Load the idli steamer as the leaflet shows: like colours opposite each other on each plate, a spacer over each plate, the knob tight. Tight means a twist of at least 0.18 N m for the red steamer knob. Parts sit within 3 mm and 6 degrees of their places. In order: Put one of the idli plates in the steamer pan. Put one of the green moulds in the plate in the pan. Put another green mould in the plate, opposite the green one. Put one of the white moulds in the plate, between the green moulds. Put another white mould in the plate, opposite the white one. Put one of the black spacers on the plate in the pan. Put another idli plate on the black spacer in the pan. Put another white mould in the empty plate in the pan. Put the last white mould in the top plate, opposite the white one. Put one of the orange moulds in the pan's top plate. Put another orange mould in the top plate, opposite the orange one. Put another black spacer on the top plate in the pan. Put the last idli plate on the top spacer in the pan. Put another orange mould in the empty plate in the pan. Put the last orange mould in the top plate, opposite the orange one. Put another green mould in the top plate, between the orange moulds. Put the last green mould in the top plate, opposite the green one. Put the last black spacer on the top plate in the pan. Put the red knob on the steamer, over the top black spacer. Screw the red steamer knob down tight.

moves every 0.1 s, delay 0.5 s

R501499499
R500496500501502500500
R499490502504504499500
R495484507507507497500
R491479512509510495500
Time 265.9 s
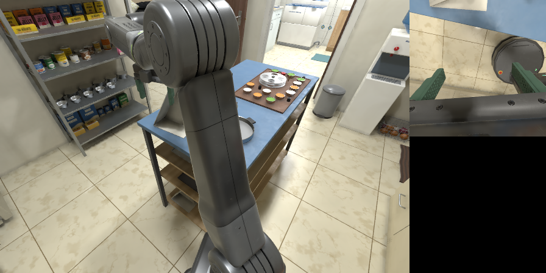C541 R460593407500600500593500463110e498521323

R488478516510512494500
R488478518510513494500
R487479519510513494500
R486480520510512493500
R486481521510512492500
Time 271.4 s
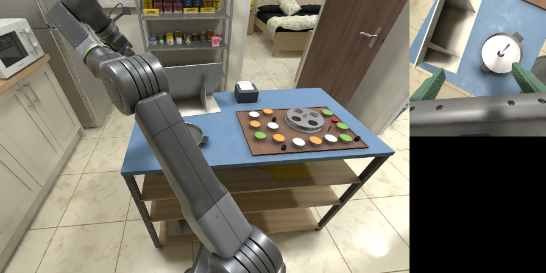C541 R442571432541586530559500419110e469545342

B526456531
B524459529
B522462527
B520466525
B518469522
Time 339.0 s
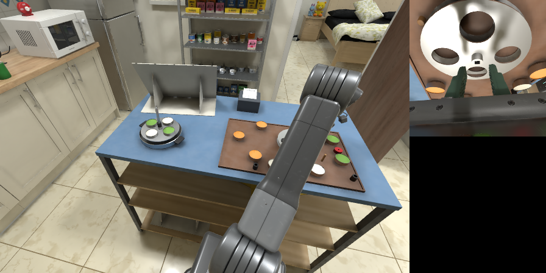C541 R609644413450587496508500400036e575556356

R499499499500500500464
hold
hold
hold
R500498500
R500491500
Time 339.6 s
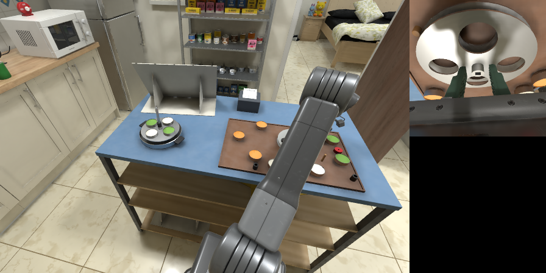C541 R609649413450587496508500400036e576558357

R499483499
R498477499
R495474500500501500500
R482471501500503500500
R468469503500504500500
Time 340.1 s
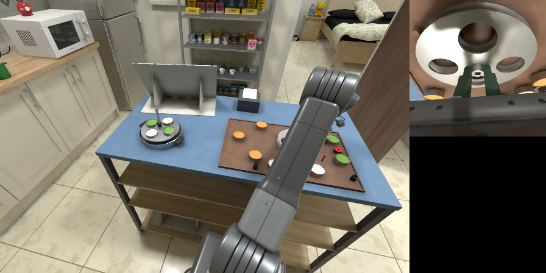C541 R609648413450587496508500400019e576558357

R457470504500505500500
R452475505500505500500
R450478505500505500500
R449480505500505501500
R449482504500505501500
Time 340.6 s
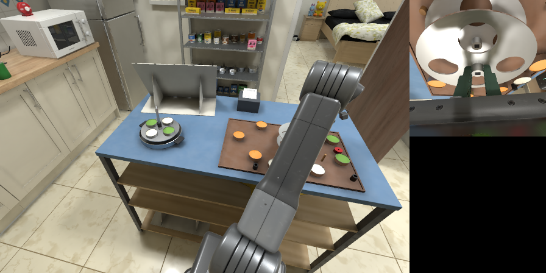C541 R605637413450587497506500400019e572552354

R449483504500505500500
R448484505501505500500
R448485505501505500500
R448486505500505500500
R448487505500505500500
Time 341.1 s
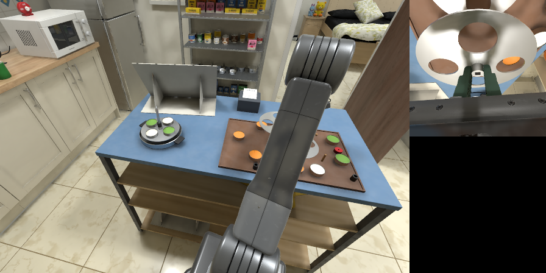C541 R578623417450587502495500400019e553535346

R447488505500505501500
R447488504500505501500
R448488505500505500500
R448489505500505500500
R447490505501505500500
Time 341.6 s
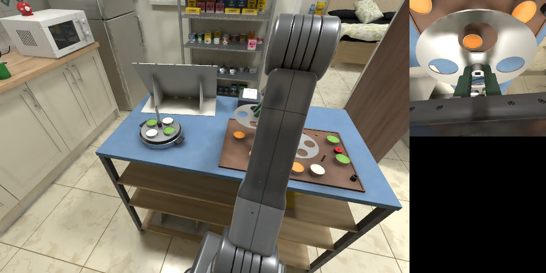C541 R553617420451587507487500401019e541528340

R447490505501505501500
R448490505500505501500
R448491505500505500500
R448492504500505500500
R447493504501505501500
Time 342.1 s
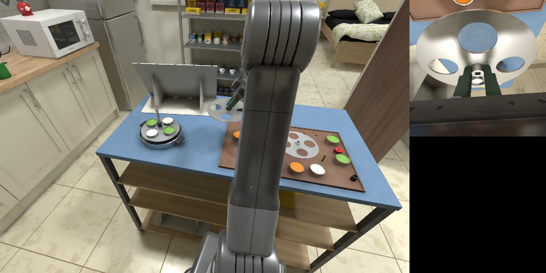C541 R521610424452587511476500403019e527522333

R447494505501505501500
R448494505500505500500
R448495504500505500500
R448498504501505500500
R448501504501505501500
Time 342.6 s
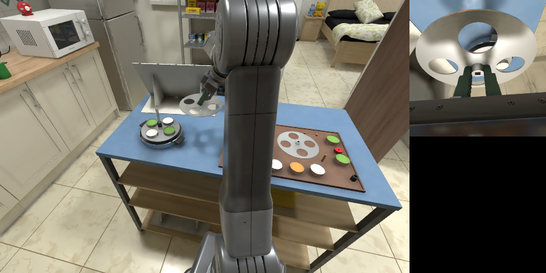C541 R496607427453587515468500405019e519521330

R452504504500505501500
R464508503500504501500
R479510501501503500500
R492506500
hold
